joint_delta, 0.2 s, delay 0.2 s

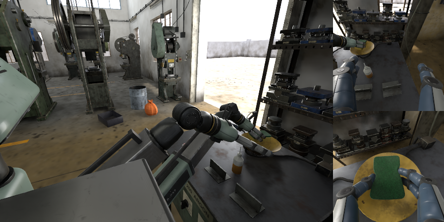R joints 71 112 228 -31 -71 128, 184 -915 93, -26 -72 -64, -94 34 0, 47, tips 0 -34 146, 12 29 147, -12 31 147. L joints -92 124 231 6 -62 85, 0 -583 262, -12 -88 -47, -99 14 0, 126, tips 0 75 146, 12 -74 147, -12 -75 147. Torso joints 199. Camera -293 -175 540, 85 -36 -37, -40 -92 -3

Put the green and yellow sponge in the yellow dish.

R504468494496529515486t500504499i500498500m500496500 L500500500500500500499t500500500i500500500m500500500
